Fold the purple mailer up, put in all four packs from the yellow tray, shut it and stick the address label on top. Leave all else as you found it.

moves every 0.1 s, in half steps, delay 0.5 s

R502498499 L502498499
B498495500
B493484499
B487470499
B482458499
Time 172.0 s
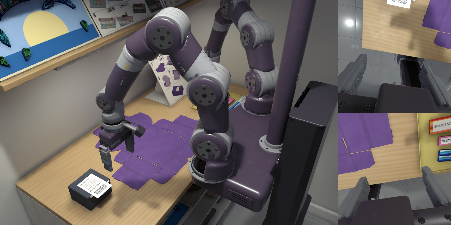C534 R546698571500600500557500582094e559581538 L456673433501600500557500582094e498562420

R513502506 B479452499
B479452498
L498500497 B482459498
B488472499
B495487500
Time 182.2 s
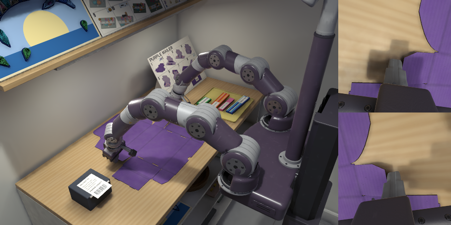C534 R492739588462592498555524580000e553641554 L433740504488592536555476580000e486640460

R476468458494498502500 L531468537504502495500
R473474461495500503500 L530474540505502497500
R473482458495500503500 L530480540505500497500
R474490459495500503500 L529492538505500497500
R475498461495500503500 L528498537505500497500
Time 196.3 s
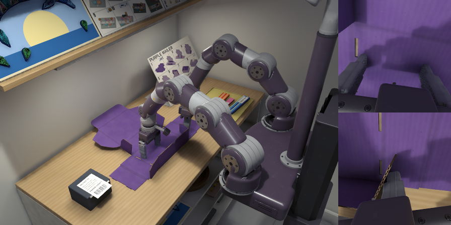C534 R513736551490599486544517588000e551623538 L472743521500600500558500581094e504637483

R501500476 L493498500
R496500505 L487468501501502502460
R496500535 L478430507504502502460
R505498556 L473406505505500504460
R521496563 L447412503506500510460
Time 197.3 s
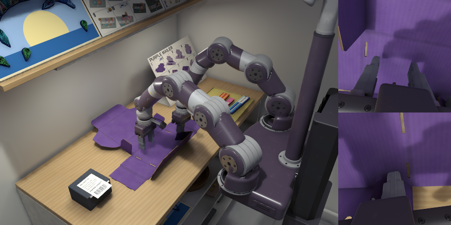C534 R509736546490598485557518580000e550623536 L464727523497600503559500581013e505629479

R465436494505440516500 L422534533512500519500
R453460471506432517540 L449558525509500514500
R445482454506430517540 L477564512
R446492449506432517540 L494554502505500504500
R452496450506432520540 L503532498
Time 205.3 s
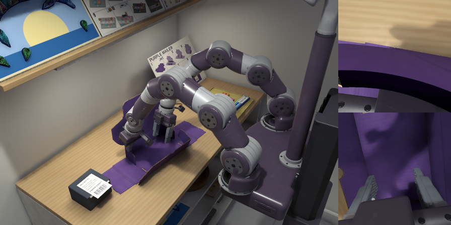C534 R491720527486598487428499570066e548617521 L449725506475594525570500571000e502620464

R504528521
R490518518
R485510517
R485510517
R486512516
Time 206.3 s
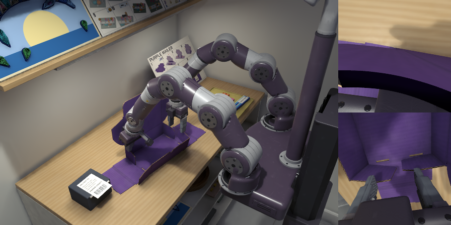C534 R503723541500600499428500570066e549618525 L449725506475594525570500571000e502620464

hold
L503510498
hold
hold
L506486491
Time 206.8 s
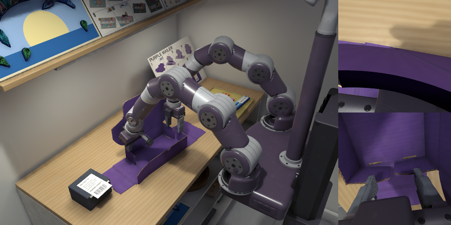C534 R501725543500600500428500570065e548620526 L449725506475594525570500571000e502620464

L514464481
L529456463498500497500
L549468443496500490500
L564482426495500484500
L572492416493502478500
L574500411491502475500
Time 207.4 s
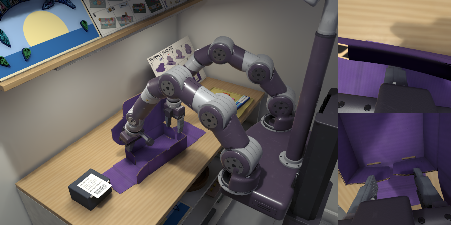C534 R501725543499600500428499570065e548620526 L451721504476594524570500571000e504617462

L571508410491502475500
L565518409491502475500
L556530413491502475500
L535552440491502478500
L518570472492502484500
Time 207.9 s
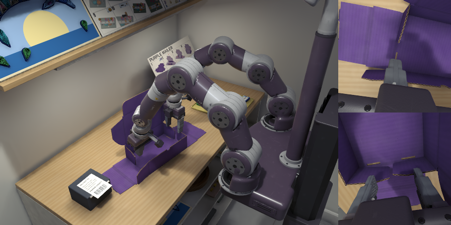C534 R501725543499600500428499570065e548620526 L467718486489597520570493571000e510607452

L506572494495502489500
L498558504497500492500
L481536512
L464520518
L451506519
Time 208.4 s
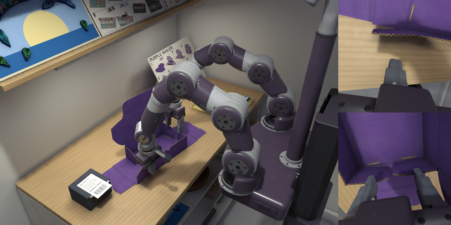C534 R501725543499600500428499570065e548620526 L478730468510599514569484570000e505611447

L448500519
L452498525
L459498536
L468498546
L479498553
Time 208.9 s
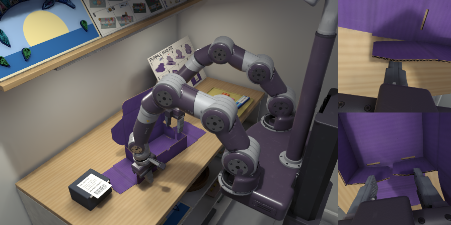C534 R501725543499600500428499570065e548620526 L471738472513598513569482570000e496621451

L494498558
L508498557
L521498553
L532498546
L543498539
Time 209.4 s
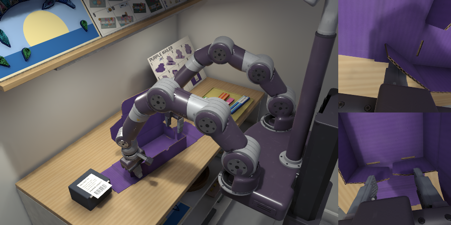C534 R501725543499600501429499570065e548620526 L461738481512598512569482571000e493626456

L549498528
L550498516
L544500505
L522500501
L494498499
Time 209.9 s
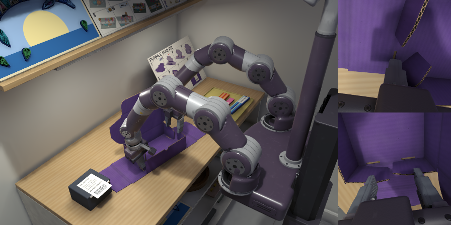C534 R501725543499600501428499570065e548620526 L467738494512599512569483571000e497626463

L471498495
L452498488
L447498472
L454494461
L469468470499500510500
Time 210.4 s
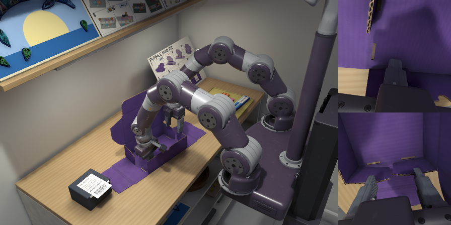C534 R501725543499600500428499570066e548620526 L473738496512598513569483571000e500624465

L484440489497500518540
L491426508495498527540
L489428524495498529538
L487448536498498523500
L488472541499500513500
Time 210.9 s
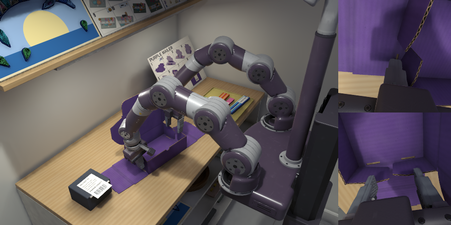C534 R501725543499600500428499570065e548620526 L462735490510599513569484571000e496625460

L492488529
L499496513
hold
hold
hold
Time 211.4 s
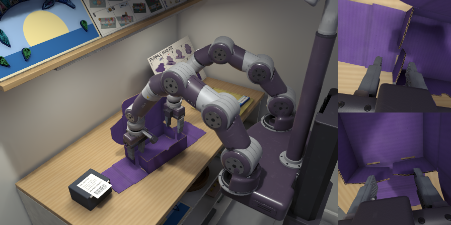C534 R501725543499600500428499570066e548620526 L459721495490599510570499572044e505615461

R506504498499500498508 L499514503
R506498498 L498530504500502500490
R507502496 L498538504
R505502497 L498538504500502500500
L500532504
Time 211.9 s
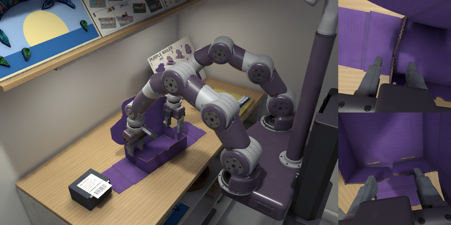C534 R501725543499600500428499570065e548620526 L458721497490599510570500571044e505615462

L502528503500502500478
L502516503
hold
L503498501
L503496501501500502488
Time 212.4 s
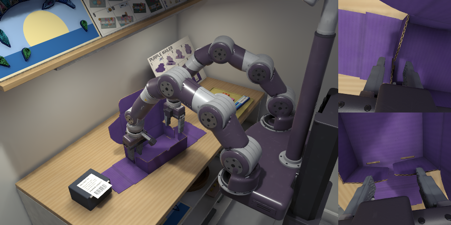C534 R501725543499600500428499570074e548619526 L458730498491599510571500570034e501621465

hold
hold
L500500500
hold
L502500499
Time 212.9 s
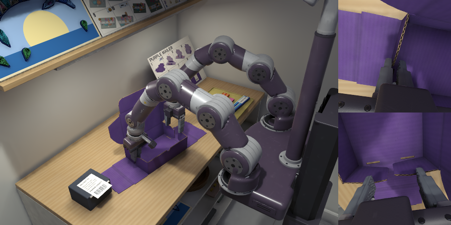C534 R501725543499600500428499570074e548619526 L458732499490599510571500570002e501623465

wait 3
R503498498
R504496500 L503498501
R506496506500498500500 L509498504500498500500
R506496513500494500500 L516498506500494500500
R507498522500492500500 L523498509500490500500
R508498528500490500500 L524498511500488500500
R509498530500488500500 L527498513500488500500
R510498531502488499500 L530498514500488500500
R509498530502488499500 L530498514500488500500
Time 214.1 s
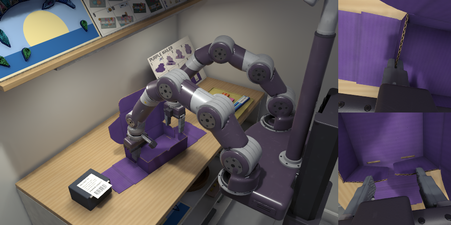C534 R502724544499600500427500568073e549619526 L459732499490599510570500571002e502622466

R508498528500488500500 L529498512502490499500
R507498522500490500500 L525498510502492499500
R506498517501492502500 L519498507500492500500
R504498510 L511498502
L506498501
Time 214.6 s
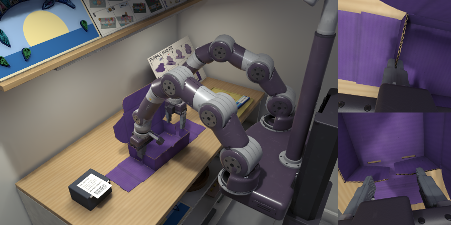C534 R504724551500600500421500561073e550620531 L465732503489599509563500578002e506621469

hold
hold
R513478509495516503500
R524460523487534506500
R533462541481548512500
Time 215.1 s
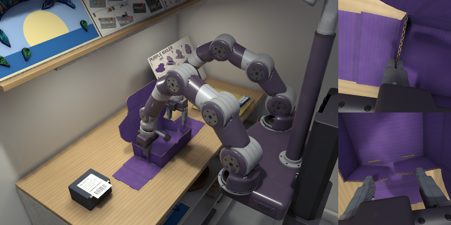C534 R505724556499600500417500555073e550620533 L470732505489599508557500582002e508620470

R536476553478556514500
R535490559477558512500
R531496556477558512460
R529498553478558514460
R528498548478558514460 L501498497502500499500
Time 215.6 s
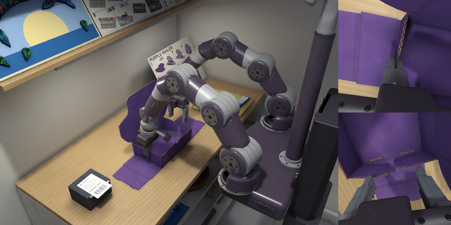C534 R508718560494600493430501572073e556616537 L470732505489599508558500582002e508620470

R530500547478558514481 L500498496505500497500
R531502545478558514500 L498498494510500494500
R531504545478560514500 L497498492512500493500
R531508545478560514500 L497498492512500493500
R531518545478558514500 L497498492514500491500
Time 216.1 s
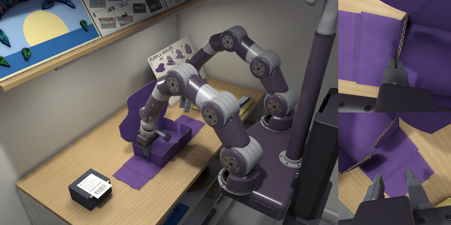C534 R515717574477595481471511595019e566617549 L470732505489599508558500582002e508620470

R532528543478558514500 L497498495512500493500
R529544538480556513500 L498498497508500495500
R526556533481552512500
R515558519488534507500
R503552501
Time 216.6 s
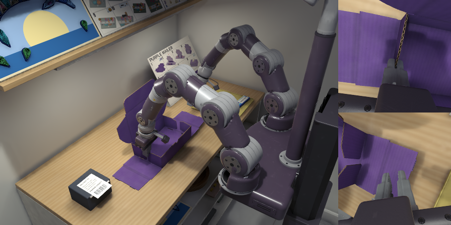C534 R523719586455587481520531593014e575620557 L469732504494599516558490581002e505620466

R483530473
R468504454
R473470458497500502500 L501498497498500501500
R482444471490500506500 L503498501493500504500
R485442476488500510500 L507498503492500505500
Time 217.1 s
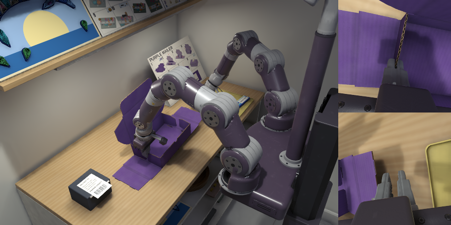C534 R528732594441580489551548572014e579630565 L469732504497598520557485581002e504621465

R483456473486498511500 L508498505490500506500
R478466465484498512500 L505500504490500506500
R473470458483498511500 L505500504491500508500
R469472451485500510500 L504498502494500506500
R465474449486500509534 L504498502495500503500
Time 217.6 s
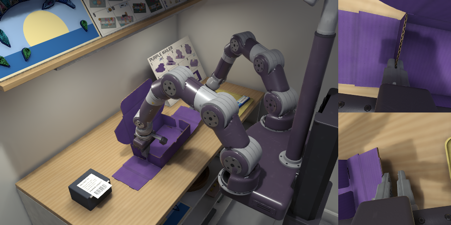C534 R522727586438578487550552570014e577625560 L469732504495598517557489581002e505620466

R467498452490496504500
R471520457494494499540 L501498497497500502500
R472526459495492496514 L501500497
R469518455495492496500
R469504451495494496500
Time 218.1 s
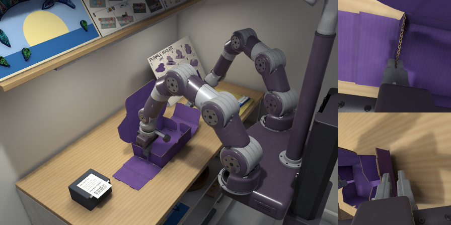C534 R516719577432569477545565562014e575622557 L470732505490599510558498582002e507620469

R468496449498494494500
R467490448504494488497
R466488450511494484500
R471494457519496478500
R479504466527496476500
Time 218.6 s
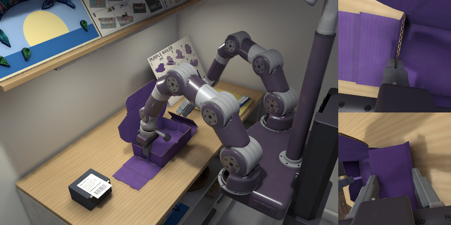C534 R506723565435569469543567561061e568625554 L469732505489599508558500582002e508620470

R484514475536498470500
R491520482543500468500 L501498502503500501500
R493520488537500476500
R495518492526500486500
R496518493520502490500
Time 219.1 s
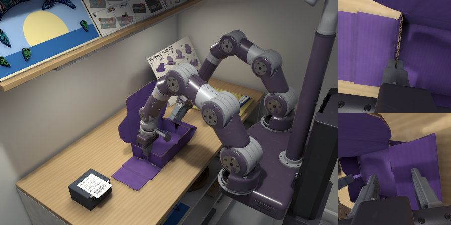C534 R499722554449583477550550571058e560619542 L469732505489599507558501582003e508620470

R496520493518502491500
R494524494514502496497
R495536496510502508500
R497548495507502519493
R502546496511502521500
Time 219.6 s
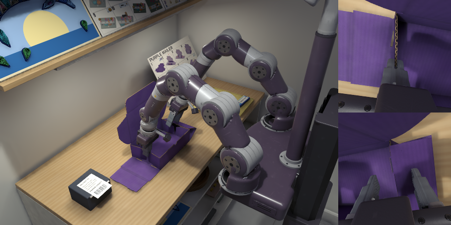C534 R499725552467594504557516581059e553614531 L469732504488599508558500582003e508620470

R504526500517502520494
R511514507524500511500
R513508513530500502492
R514506515530502495500
R511504514522502493463
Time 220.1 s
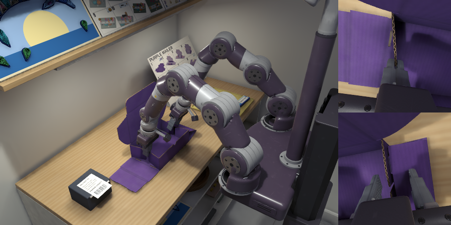C534 R499733554464592517557508581050e548619530 L469732505488599508558500582003e508620470

R510502508513500494500
R507508503
hold
hold
hold
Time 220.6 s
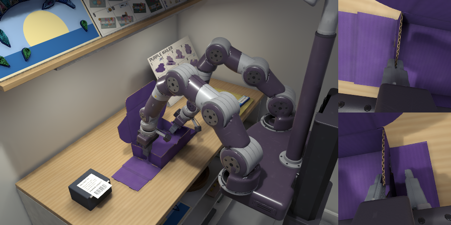C534 R501735556460583539557490581021e544622527 L469732505488599509558499582002e508620470

hold
hold
hold
hold
hold
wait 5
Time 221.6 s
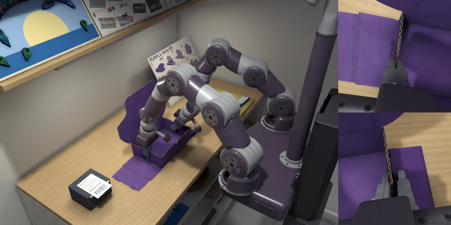C534 R501734556461582541557487581014e544622526 L469732505489599509558499582002e508620470

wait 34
R506516501494500499500
R506518501491500501500
R506522501489500505505
R506528501487500506500
R507532503488500503500
R508534505490500499490
R508538505492500498492
R508542505
R508544505
hold
